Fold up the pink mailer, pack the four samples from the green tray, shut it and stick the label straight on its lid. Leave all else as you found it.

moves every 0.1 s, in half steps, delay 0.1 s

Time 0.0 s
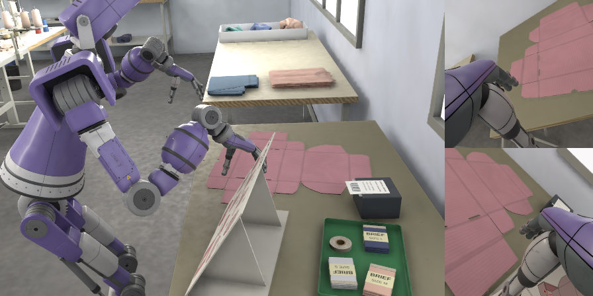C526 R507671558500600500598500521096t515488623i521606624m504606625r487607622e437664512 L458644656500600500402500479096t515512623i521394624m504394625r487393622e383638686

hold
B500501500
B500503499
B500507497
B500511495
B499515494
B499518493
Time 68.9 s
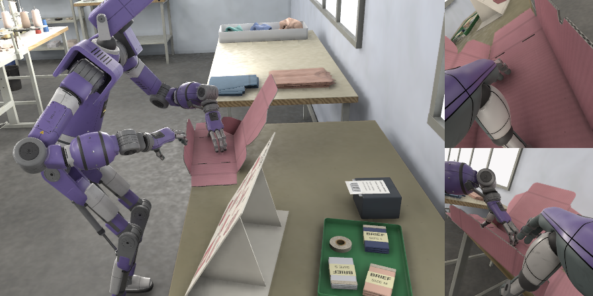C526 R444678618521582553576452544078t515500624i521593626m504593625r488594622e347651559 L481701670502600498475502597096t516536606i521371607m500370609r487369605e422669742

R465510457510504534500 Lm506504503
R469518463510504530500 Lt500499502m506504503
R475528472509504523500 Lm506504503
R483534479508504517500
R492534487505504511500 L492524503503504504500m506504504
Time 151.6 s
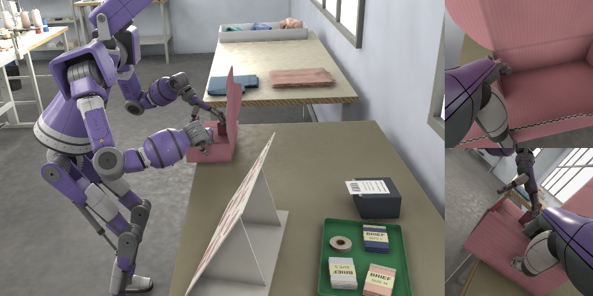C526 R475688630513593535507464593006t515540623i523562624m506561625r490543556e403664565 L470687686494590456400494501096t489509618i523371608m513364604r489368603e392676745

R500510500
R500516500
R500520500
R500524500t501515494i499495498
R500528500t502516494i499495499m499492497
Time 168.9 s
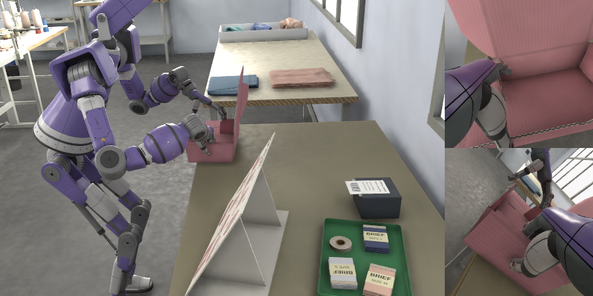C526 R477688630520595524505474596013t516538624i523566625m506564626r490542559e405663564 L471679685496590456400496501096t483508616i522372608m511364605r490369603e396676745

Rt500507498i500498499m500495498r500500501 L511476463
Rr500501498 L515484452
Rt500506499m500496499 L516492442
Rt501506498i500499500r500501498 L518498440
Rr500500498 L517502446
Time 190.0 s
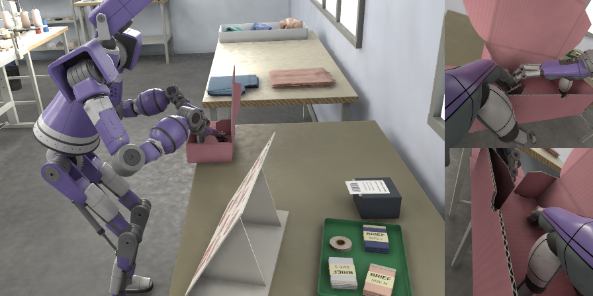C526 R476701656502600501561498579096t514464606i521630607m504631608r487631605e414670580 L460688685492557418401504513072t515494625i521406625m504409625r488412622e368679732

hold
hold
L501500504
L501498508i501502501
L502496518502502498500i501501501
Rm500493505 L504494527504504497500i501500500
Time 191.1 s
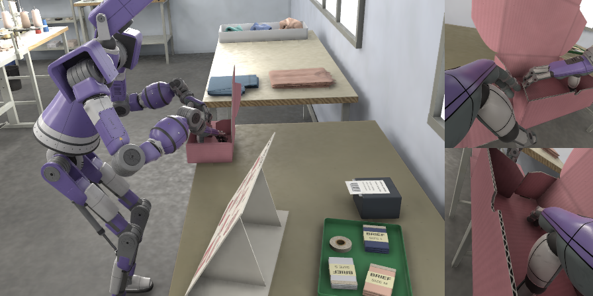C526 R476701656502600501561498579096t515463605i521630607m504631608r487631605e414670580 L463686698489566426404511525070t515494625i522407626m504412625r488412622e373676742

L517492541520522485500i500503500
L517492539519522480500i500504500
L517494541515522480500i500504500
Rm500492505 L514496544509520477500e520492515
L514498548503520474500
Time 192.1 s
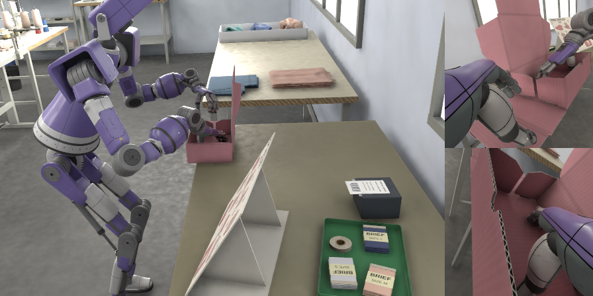C526 R476701656502600501561498579096t515463605i521630607m504631608r487631604e414670580 L471684724499579439432544559067t515494625i521412626m504412625r488412622e386670755

L511502540497512477500
L508502531496510483500
L506502519497506490500
hold
hold
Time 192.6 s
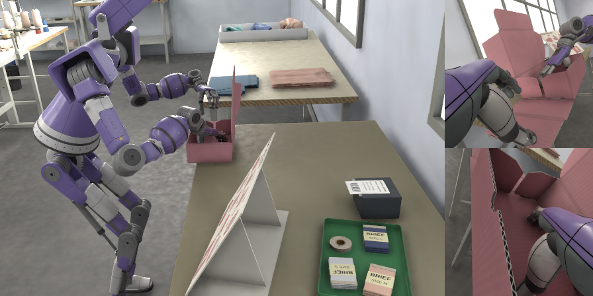C526 R476701656502600501561498579096t515463605i521630607m504631608r487631604e414670580 L473684733506577436446556562067t515494625i521412626m504412625r488412622e392670756

hold
R495524493 L502502500
R493524495
R489524494m501490506 L502502500500502500500
R485524494
R480524495
R478524495t502504503
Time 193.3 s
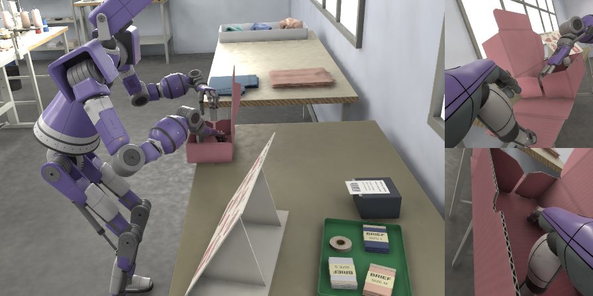C526 R475701656502600501561498579096t513463606i521630607m503632608r487631604e414670580 L473684733506577436446556563067t515494625i521412626m504412625r488412622e392669756

R480524495t504504503
Rm503488506
Rt506503503
R488524496t507502503
Rm504487506
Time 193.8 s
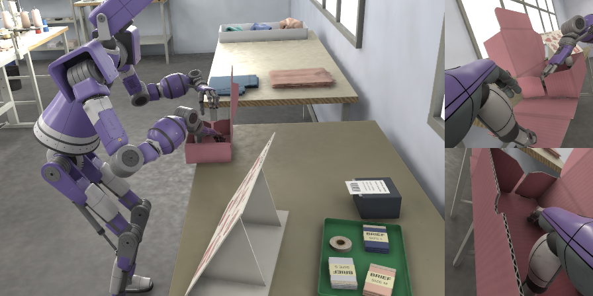C526 R473701656502600501561498579096t511464605i521630607m503632607r487631604e413670580 L473684733505577436446556563067t515494625i521412626m504412625r488412622e392669756

Rt508502503
hold
Rt507503503
Rt507503503 L498502500500500498500
Rm504487507 L492506503499500494500
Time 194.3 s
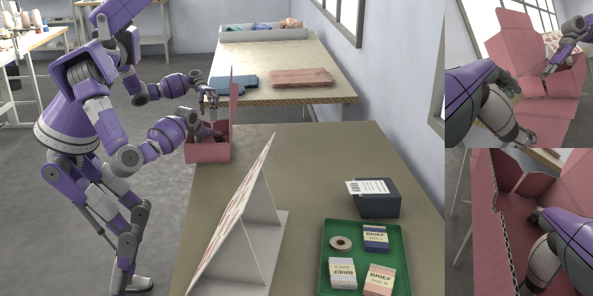C526 R473701656502600501561498579096t514463605i521630607m504631607r487631604e413670579 L473684733506577436446556563067t515494625i521412626m504412625r488412622e392669756

L483512506496500485500
L475518509495500477500
Rt506503503 L468526510494502473500
L464530509490502468500
L469536506488502468500
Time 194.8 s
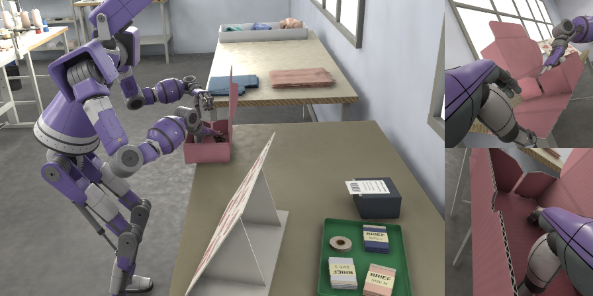C526 R473701656502600501561498579096t515463605i521630607m504631608r487631604e413670579 L467689734519572433458568560067t515494625i521412626m504412625r488412622e387672752

L476538499486500470500
Rm503487507 L488536486487500476500
L497530475488500482500
L509518467493500489500
L513502461497500496500
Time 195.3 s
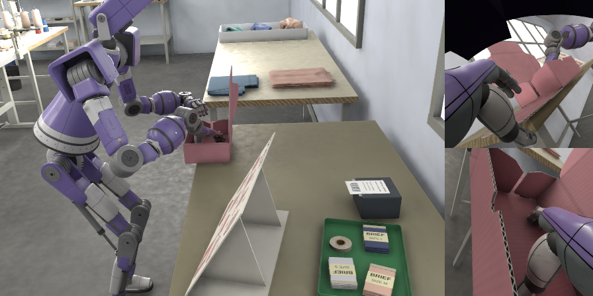C526 R473701656502600501561498579096t515463605i521630607m504631608r487631604e412670579 L464697731534557425475582551067t515494625i521412626m504412625r488412622e385677744

L513482463500502498500
L512464469500504500500
Rt506504502 L509446477500504500500
Rm502486507 L509434481502506500500
Rt505504503 L511428479506510503500
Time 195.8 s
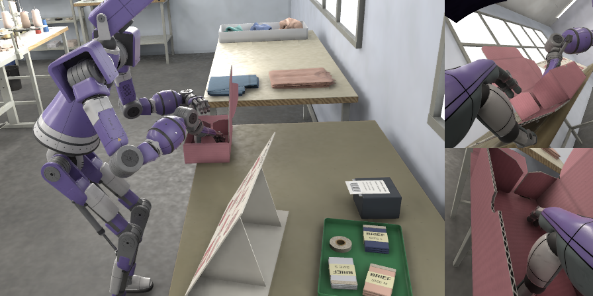C526 R473701656502600501561497579096t516463605i521630607m504631608r487631604e412670579 L466688723533556424478583552068t516495624i521412626m504412625r488412622e385678740

L518430472508512503500t499499500
L523432461514514504500
R490524497 L525436451517518506500
Rt504504502 L528442443519518507500
Rt503503502 L527450437520516505500t499497500
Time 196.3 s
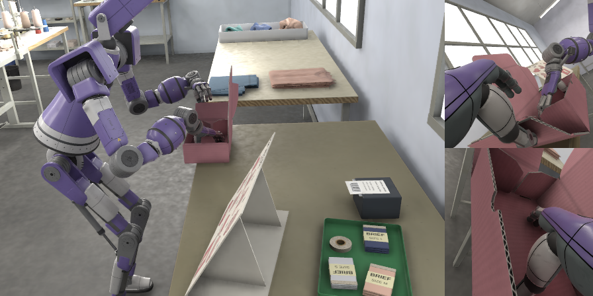C526 R473701656502600501561497579096t516463605i521630607m504631608r487631605e412670579 L471670713520567428482575564069t516496624i521412626m504412625r488412622e391676746

L523458431520512505500
L522464428518510504500t498497500
L518472428514508502500
Rt502503502 L516478423512506502500t499497500
L510490425512504502500t499497500
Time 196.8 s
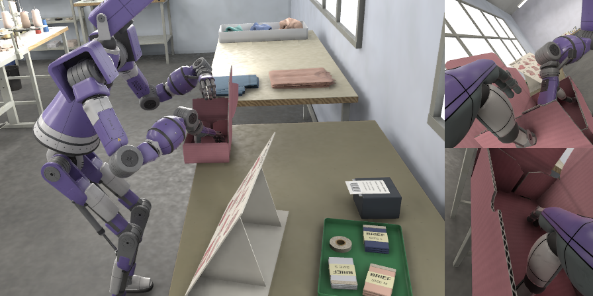C526 R473701656502600501561497579096t516463605i521630607m504630608r487631604e412670579 L476661695511579439487562577068t514495624i521412626m504412625r488412622e405672748

L507498432510502501500
Rt502503502 L502508438508500501500
L502516444506500501500t500497500
Rt502503502 L500522452506500501500
Rt502503502 L499524462506500501500
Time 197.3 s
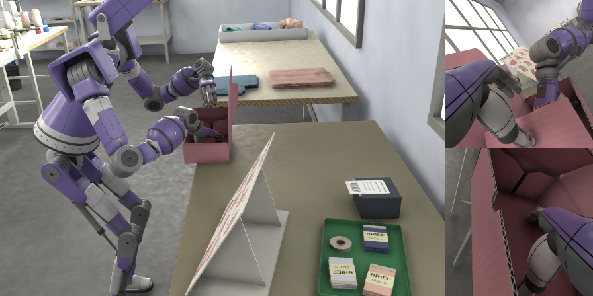C526 R473701656502600501561497579096t515463605i521630607m504630608r487631604e412670579 L477662678508584446487554583070t514497624i521412626m504412625r488412622e413672743

L500524472t501494500
L500520482502500500500
L501512490
Rt502503502 Lt501497501
hold
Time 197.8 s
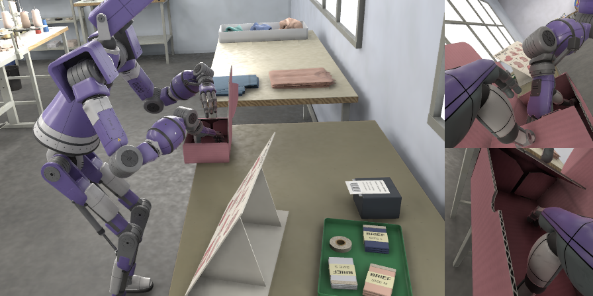C526 R473701656502600502561497579096t515463605i521630607m504631608r487631604e412670579 L476667673508586449487551585066t514493624i521412626m504412625r488412622e413674741

Rt501502502 Lt502499501
hold
Lt501496500i500502500m500504501r500503500
Lt501497500i500503500m500505501r500504500
Li500503499m500505500r500505500
Rm503486507 Lt500497500i500504500m500505500r500505500
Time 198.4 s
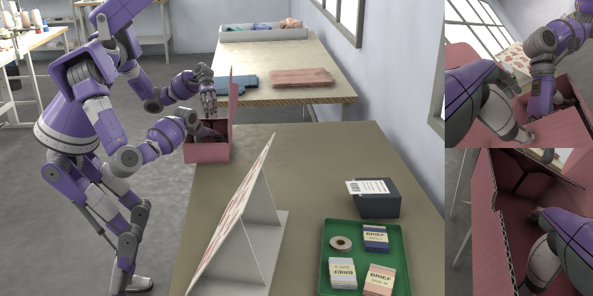C526 R473701656502600502561497579096t515463605i521630607m504630608r487631604e412670579 L476667673508586449487552585062t515491625i521414626m504415626r488414622e413674741

Li500505500
Lt500497500
Lt501497500i500502500
Rt502503502 Lt501488499i500506499m500504499
Lt502480498i500510499m500506499
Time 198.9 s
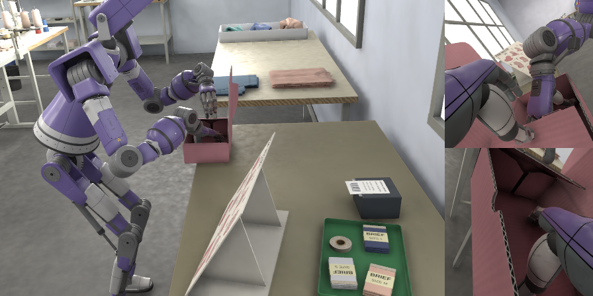C526 R473701656502600502561497579096t515463605i521630607m504630608r487631604e412670579 L476667673508586449487552585054t514489625i521419626m504420626r488419622e413674741

Lt501500500i500499500m500499500
L500500500t500508500
L501496504498500500500t499514501
L502490514t499511500i500498500
Rm503486508 L502482531496500499500e497496508
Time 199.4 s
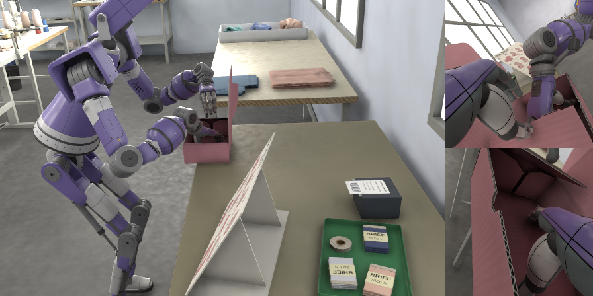C526 R473701656502600502561497579096t515463605i521630607m504630608r487631604e412670579 L476666673508585449487552584049t515485624i521420625m504420625r488419622e413674741

L502476549492500499500t500505500
L503478567490498499500
L503482583488498498500t501501500
Rm503486507 L504490593488498498500t501499500
L503500595490498499500t501498500
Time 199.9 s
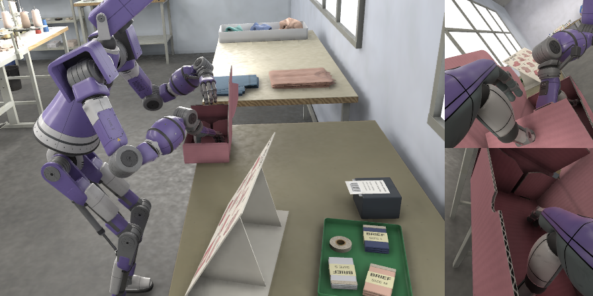C526 R473701656503600502561497579096t515463605i521630607m504630609r487631604e412670579 L477660688510581443487558580057t514492624i521420625m504420625r488419622e410672746

L503506599492498499500t500496500
L503510599492498499500t500496500
L503516597494498501500
Rm503486506 L504520591496498499500t500498500
L505520583496500499500
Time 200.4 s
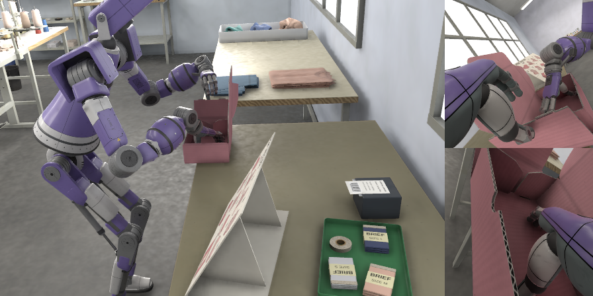C526 R473701656503600502561497579096t515463605i521630607m504630609r487631605e412670579 L477662713512576436486565575053t515488624i521420625m504420625r488419622e405668754

L503518567
Rm503487506 L502512549
L502508529500500500500
L502504512
hold
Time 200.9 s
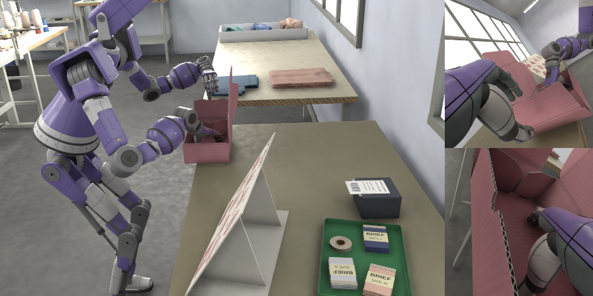C526 R473701656502600502561497579096t515463605i521630607m504630608r487631604e412670579 L478665729513574434486567573052t515487624i521420625m504420625r488419622e406665758

Rt502502502
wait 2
Lt500504501i500495501m500498500r500503499
Lt500512501i501486501m500490501r500518492
Lt500520500i502482501m501481501r501534475
Lt500520498i502483499m502478500r502537453
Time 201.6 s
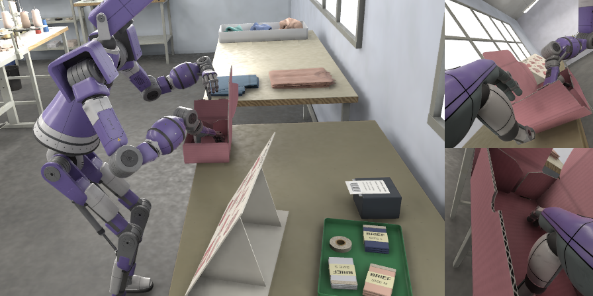C526 R473701656502600502561497579096t515463605i521630607m504630608r487631604e412670579 L478665730513574434486567573061t515491625i521414626m504417626r488424620e406665758

Lt500514498i502489498m502484499r502521456
Li501493498r501507473
Lr501501491
Lr500500495
hold
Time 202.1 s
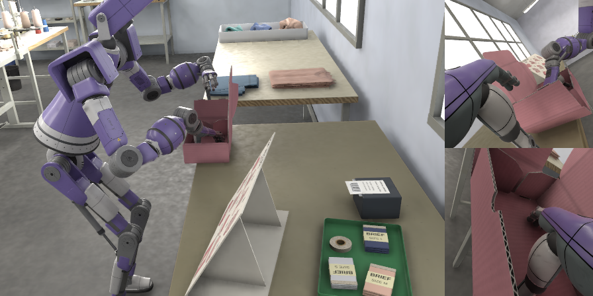C526 R473701656502600502561497579096t515463605i521630607m504630608r487631604e412670579 L478665730513574434486567573096t515512623i524395624m506394626r490460569e406665758

Rt502503502
L501506504t500489501i500506501m500505499
L503518510t500484501i500511501m500511499
L506534519t500484501i500512501m500512500
L507552523500502500500t500487500i500512500m500513500
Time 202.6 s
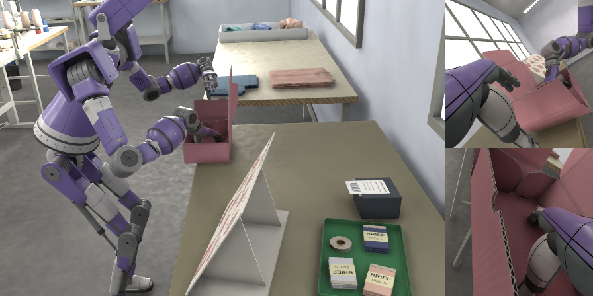C526 R473701656502600502561497579096t515463605i521630607m504630608r487631604e412670579 L478667731513574434486567573088t515503624i524400625m506399625r490459566e406665758

L505566521498504500500t500493500i500512500m500513500e505494505
L504576515t500493500i500511500m500512500e506496503
L503572496496502499500t500494500i500501500m500501500e505508491
L500556468492502499500t501482499i500504500m500504500r500500498
L498538441490502499500t500500501i500501500m500501500r500501500
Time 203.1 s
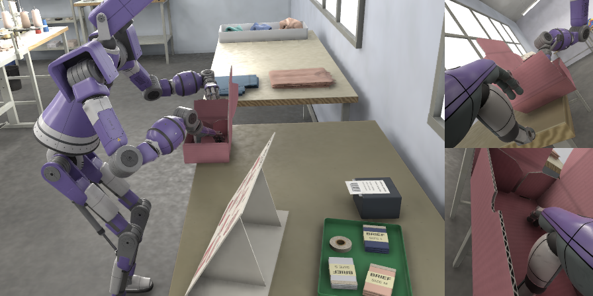C526 R473701656502600502561497579096t515463605i521630607m504630608r487631604e412670579 L479684734511573432488569572057t515489624i524417626m506417625r490459566e408665758

L499520421488502498500t500491499i500508499m500508499r500500499
L498506413486504498500t499507500i500502500m500502500r500500501
L498498413484504498500r500500501
L498488423482506498500
L497480433480508497500
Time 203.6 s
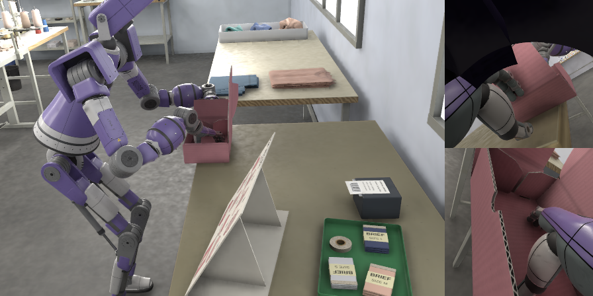C526 R473701656502600502561497579096t515463605i521630607m504630608r487631604e412670579 L478688714510564424491577563048t515484624i524420625m506421625r490460565e405673747

L500470443480508497500
L500464452482510498500
L502466458490510499500
L501472460500510500500i501498500
L501480464510510501500
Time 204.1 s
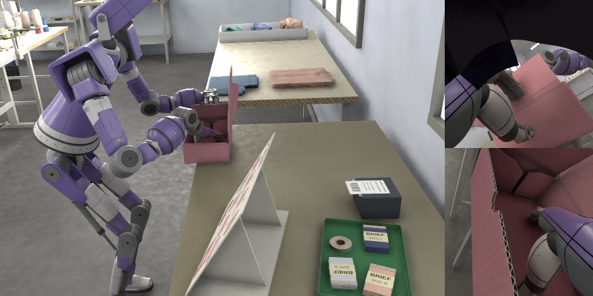C526 R473701656502600502561497579096t515463605i521630607m504630608r487631604e412670579 L477680699505552414498586551051t515486624i523421625m506420625r490460566e407676739

L502488468520506501500
L502494472528504500500i500498500
L501498480534502501500
L500502484536500501500
L500504486536500501500
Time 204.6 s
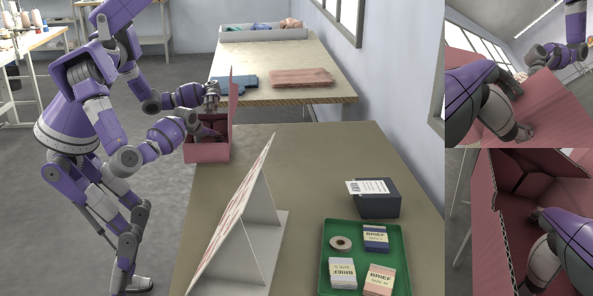C526 R473701656502600502561497579096t515463605i521630607m504630608r487631604e412670579 L477677692500568426500574568052t515487624i524419625m506420625r490460566e410675741

L502506486536500501500i500501500m500499501
L502506486538500499500
L502508488538500499500
L502510488538500501500m500498501
Rm503488506 L502510488536500501500
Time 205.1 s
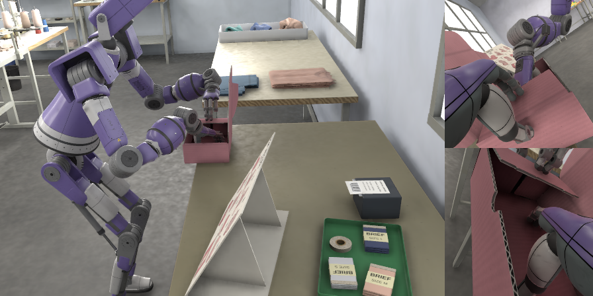C526 R473701656502600502561497579096t515463605i521630607m504630608r487631604e412670579 L477679689500589454500546589052t515487624i524419625m506420625r490460566e413671746

L502510488538500501500
L501512490538500501500
L501512492538500499500
L501512492536500499500
L501512492536500501500
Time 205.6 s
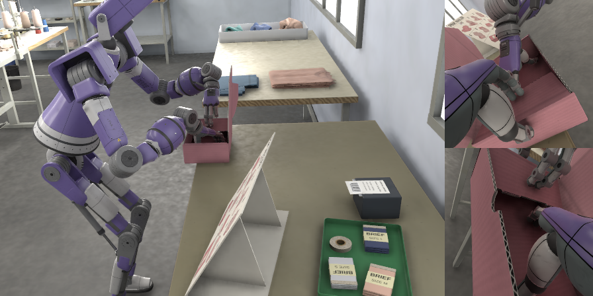C526 R473701656502600502561497579096t515463605i521630607m504630608r487631605e412670579 L477682688500599488500512599053t515487624i524419625m506419626r490460566e421666748

L501514494534500501500
L501512496530500500500m500501500
L501510496524500499500
L502508498518500500500
L502506500510500501500
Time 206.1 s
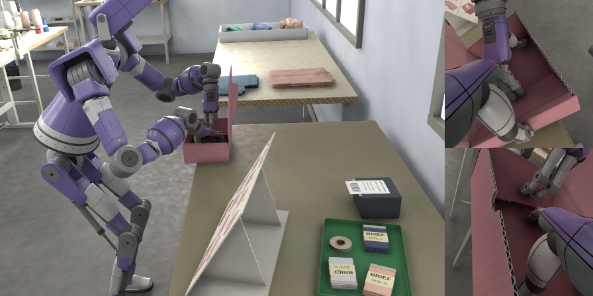C526 R473701656502600502561497579096t515463605i521630607m504630608r487631604e412670579 L477685687500599517500483599052t515487624i524419625m506419625r490460566e428663745

hold
L500502500
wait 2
Lt500497500i500503500m500503500
L502504500t500495500i500505500m500505500
L502504502500502500500i500505500
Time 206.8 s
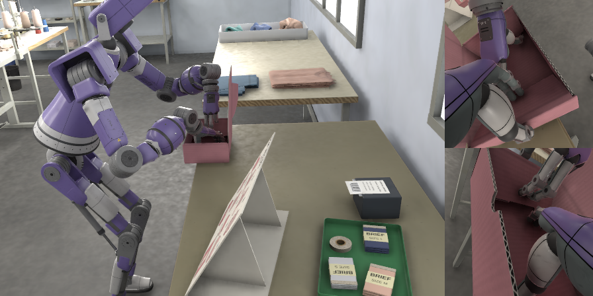C526 R473701656502600502561497579096t515463605i521630607m504630608r487631604e412670579 L477685688500598521500479598052t515486624i524420625m506420625r490460566e430662744

L500504502498502500500t500501500i500505500m500502500
L499504504t500501500i500505500m500500499
Rm503487507 Li500505500
L501504504498500502500t501492499i499504499m500504499r500500499
Lr500500498
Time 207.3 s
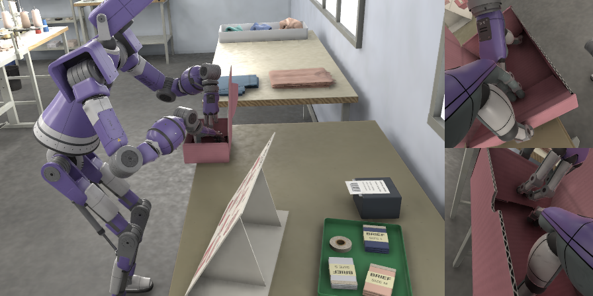C526 R473701656502600502561497579096t515463605i521630607m504630608r487631605e412670579 L477686688500598520501480598048t515486624i524425626m506421625r490460566e429663745

L501504504t501492499m500504500
L499504504500502500500i500504500m500504500r500499498
L500504502498502500500t500495500
L500504502t500495500i500504500m500504500
Lt500494500i500505499m500504499r500500499
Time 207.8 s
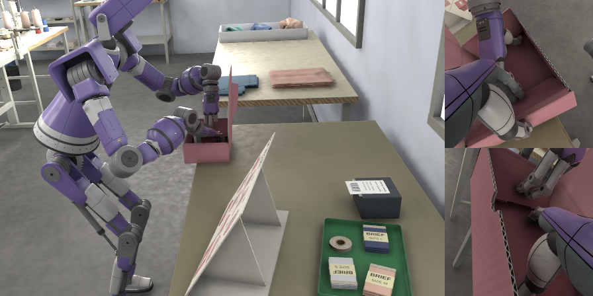C526 R473701656502600502561497579096t515463605i521630607m504631608r487631604e412670579 L477686688500598518502482598041t515481624i524427625m506424625r490459563e428663745

L501506504498500500500t501493499i500506499m500505499
Lt501492499m500505499r500500499
L500506502498502502500t501491499i499506499m500505499r500500499
L500504502t501490499i499507499m500505499r500500499
L500504502t501489498i499507499m500505499r500500499
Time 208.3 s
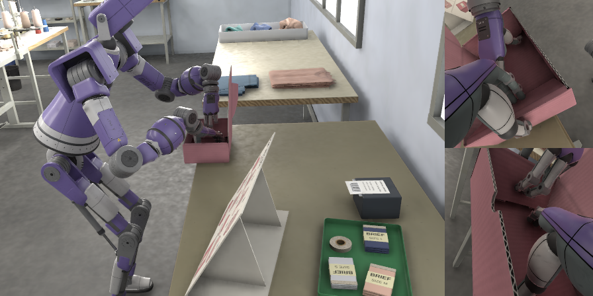C526 R473701656502600502561497579096t515463605i521630607m504631608r487631604e412670579 L477687689500599516502484599035t515478624i524429625m506427624r490459562e427663746

L500506502498500500500t501488498i500508499m500506499r500500499
L500506502t501487497i500508498m500506499
L500506502t501486497i499508498m500506499r500500499
L500506500498502502500t502485497i499508498m499505499
L500506500t502484497m499505499r500499499
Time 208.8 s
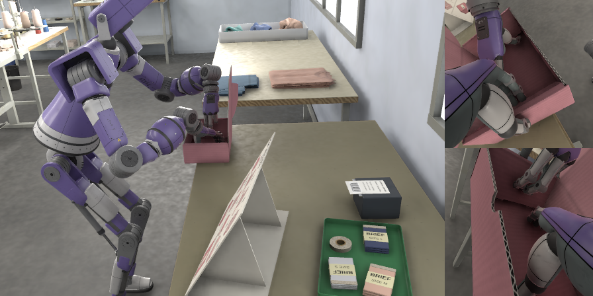C526 R473701656502600502561497579096t515463605i521630607m504630608r487631604e412670579 L477687690500599515503485599026t514474623i524434625m506432624r490459561e427663747

Lt503483496i499508498m500505498r500499499
L500506500496500499500t503482495i499508498m500506498
Lt503481495i499509498m500506498r500500499
L498508498t503481495i499509498r500500499
L498508498498502502500t503480494i499509498m500505499
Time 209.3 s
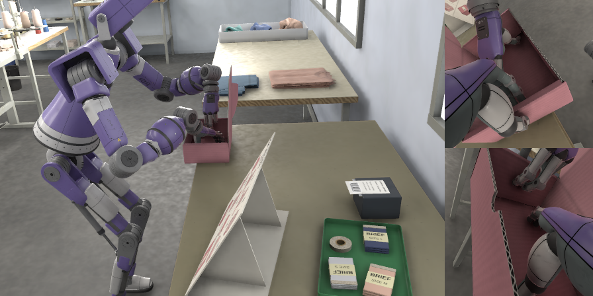C526 R473701656502600502561497579096t515463605i521630607m504630608r487631605e412670579 L477688691501599513503487599018t515470623i523438624m506437623r490458560e426663748

Lt503479493i499510497m500506499r500500499
L498508498496502501500t503478492m500506498
Lt503477492i499511496
L498508500t503476491m500507497r500499499
L498508500498502502500t503475491
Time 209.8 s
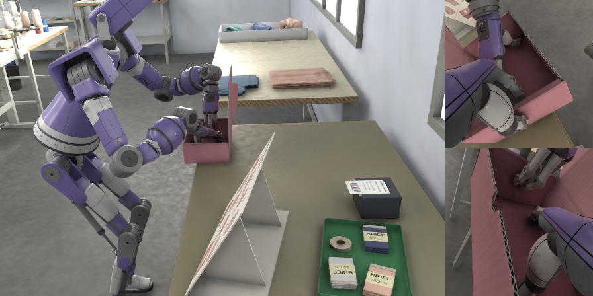C526 R473701656502600502561497579096t515463605i521630607m504630608r487631605e412670579 L477687691501599511504489599016t515470623i524439625m506438623r490458558e425663748

Lt504474491i498512496m499509497r500499499
L498508500498502502500
L498510502t504473489i498514495m499510496r500500499
L498510502
Rm502487506 L498510502498502502500
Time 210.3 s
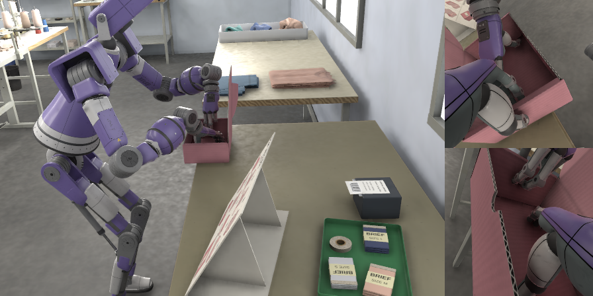C526 R473701656502600502561497579096t515463605i521630607m504631608r487631604e412670579 L477687691501600509505491599016t514468623i524438625m506437624r490457557e425663749

hold
hold
L496510501
L496510501498502502500
hold
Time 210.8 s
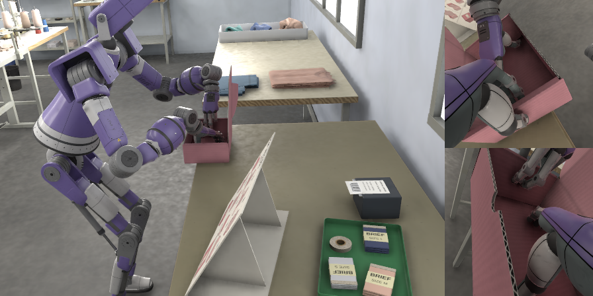C526 R473701656502600502561497579096t515463605i521630607m504630608r487631604e412670579 L477687692501600508505492600015t515468622i524438625m506437624r490457557e424663749

L498510502i497515494m500511495r500500499
hold
hold
hold
Rt501502502m502487507
hold
